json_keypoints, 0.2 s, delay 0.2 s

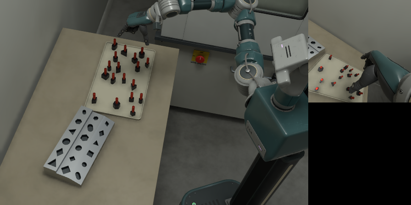R 376 -540 1096, 8 -3 -100, 83 -55 8, 72, tips 15 -12 123, 16 105 124, 6 44 75, -10 40 66, -22 39 60. Base. Camera 803 566 2213, -28 -55 -79, -94 34 10
{"arm": {"points": [365.7, -536.8, 1215.6, 337.4, -514.8, 1092.2, 414.1, -564.9, 1099.9], "thumb": [15.1, -12.3, 123.0], "index": [15.6, 105.5, 123.8], "middle": [5.9, 43.9, 74.7], "ring": [-10.0, 39.9, 66.0], "little": [-21.5, 39.0, 59.7]}, "base": [0.0, 0.0, 0.000]}

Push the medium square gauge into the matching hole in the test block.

{"arm": {"points": [332.0, -616.7, 1160.4, 308.5, -585.4, 1038.0, 370.1, -653.3, 1043.3], "thumb": [14.9, -12.0, 123.1], "index": [15.8, 105.6, 124.2], "middle": [5.8, 43.2, 75.0], "ring": [-10.0, 40.0, 65.9], "little": [-21.6, 39.1, 59.5]}, "base": [-0.1, -0.1, 0.000]}
